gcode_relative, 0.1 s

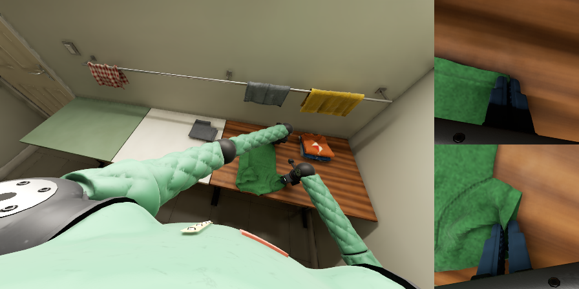R 576 -309 15, 11 16 -98, 55 -83 -7, 6. L 871 -242 16, 22 7 -97, 1 -100 -7, 3. Base. Camera 133 10 897, 57 15 -81, 24 -97 -1

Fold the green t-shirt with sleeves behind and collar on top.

T1 G91 G1 X0.0 Y0.0 Z0.0 A0.0 B0.0 C0.0 S7.4
T2 G91 G1 X0.0 Y0.0 Z0.0 A0.0 B0.0 C0.0 S0.4
